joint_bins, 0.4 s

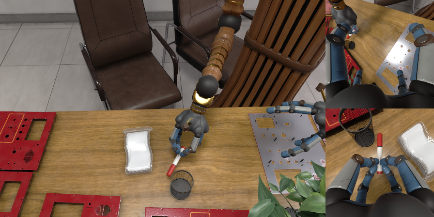R joints 7 -5 -30 100 -9 -58 145, 638 -19 57, 61 15 -78, -36 -82 -44, 15, tips 0 -16 175, 14 0 174, 4 18 176, -18 -4 176. L joints 10 -28 21 134 55 -101 12, 354 233 185, 30 -62 -72, -90 -44 0, 195, tips 0 110 179, 110 0 179, 0 -110 179, -110 0 179. Torso joints 494. Camera 988 205 924, -43 -40 -81, -68 73 0

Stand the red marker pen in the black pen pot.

127 129 129 131 131 124 107 0 128 128 128 128 128 128 128 128 128 128 128 128 128 128 128 128 128 128 128 255 128 128 128 128 128 128 128 128 128 128 128 128 128
